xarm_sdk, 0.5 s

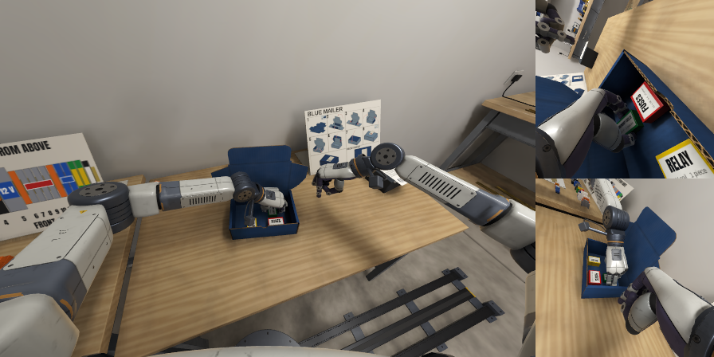R 516 -175 155, -6 19 -98, 42 89 14, 0, tips 21 44 80, 18 47 124, 6 43 74, -10 40 66, -22 39 60. L 549 -22 20, 28 2 -96, -9 100 0, 32, tips 15 -20 124, 23 -67 125, 7 -67 124, -10 -43 56, -22 -41 51. Base. Head 0 45. Camera 131 0 615, 71 0 -71, 0 -100 0
right.set_servo_cartesian([516.3, -175.3, 155.4, 171.7, -7.6, 155.8])
right.set_gripper_position(0)
right.move_thumb(20.8, 43.9, 80.3)
right.move_index(17.7, 47.4, 124.4)
right.move_middle(6.0, 43.2, 74.4)
right.move_ring(-10.1, 40.0, 66.5)
right.move_little(-22.3, 38.6, 60.0)
left.set_servo_cartesian([548.6, -21.8, 19.8, -179.7, 16.2, -174.8])
left.set_gripper_position(285)
left.move_thumb(14.9, -19.7, 124.3)
left.move_index(23.4, -66.9, 124.7)
left.move_middle(6.6, -67.0, 124.1)
left.move_ring(-9.9, -43.1, 55.9)
left.move_little(-21.6, -41.4, 50.9)
base.move(0.0, 0.0, 0.0)
head.move(-0.1, 45.0)

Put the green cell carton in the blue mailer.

right.set_servo_cartesian([516.6, -175.3, 155.3, 171.7, -7.6, 155.8])
right.move_thumb(20.8, 44.0, 80.1)
right.move_index(17.5, 47.6, 124.4)
right.move_middle(6.0, 43.2, 74.3)
right.move_ring(-10.0, 40.0, 66.4)
right.move_little(-21.9, 38.6, 60.5)
left.set_servo_cartesian([548.4, -21.3, 18.4, -180.0, 16.0, -174.9])
left.set_gripper_position(822)
left.move_thumb(14.7, 7.1, 124.4)
left.move_index(22.9, -107.1, 122.8)
left.move_middle(6.7, -98.7, 125.3)
left.move_ring(-9.9, -40.8, 60.8)
left.move_little(-21.1, -39.9, 55.7)
